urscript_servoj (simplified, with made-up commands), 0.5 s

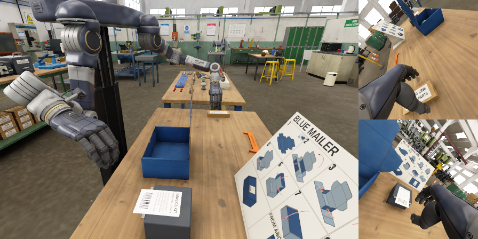R joints 87 16 -26 111 56 -91 -50, 378 -440 993, 32 0 -95, 94 13 32, 35, tips 15 22 124, 21 72 125, 5 72 125, -13 72 122, -27 74 109. L joints 85 68 -99 76 108 -68 -84, 410 385 874, 0 -1 -100, -40 92 0, 85, tips 15 3 125, 21 -97 125, 4 -96 125, -13 -97 122, -27 -94 107. Torso joints 638. Base. Camera 702 -684 1262, -40 82 -41, 90 44 0
right: servoj([1.5254, 0.2820, -0.4585, 1.9331, 0.9785, -1.5826, -0.8654])
right: rq_move(162)
right: set_thumb([0.015, 0.022, 0.124])
right: set_index([0.021, 0.072, 0.125])
right: set_middle([0.005, 0.072, 0.125])
right: set_ring([-0.013, 0.072, 0.122])
right: set_little([-0.027, 0.074, 0.109])
left: servoj([1.4855, 1.1811, -1.7359, 1.3233, 1.8926, -1.1871, -1.4613])
left: rq_move(30)
left: set_thumb([0.015, 0.003, 0.125])
left: set_index([0.021, -0.097, 0.125])
left: set_middle([0.004, -0.096, 0.125])
left: set_ring([-0.013, -0.097, 0.122])
left: set_little([-0.027, -0.094, 0.107])
set_torso([0.638])
set_base([0.000, 0.000, 0.0000])

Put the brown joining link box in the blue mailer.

right: servoj([1.5274, 0.2811, -0.4572, 1.9342, 0.9803, -1.5843, -0.8667])
right: rq_move(163)
right: set_index([0.021, 0.071, 0.125])
right: set_middle([0.005, 0.073, 0.125])
right: set_ring([-0.013, 0.073, 0.122])
left: servoj([1.3339, 1.1399, -1.6754, 1.0869, 1.9086, -1.2146, -1.5667])
left: set_little([-0.028, -0.097, 0.106])
set_base([0.000, 0.000, -0.0001])
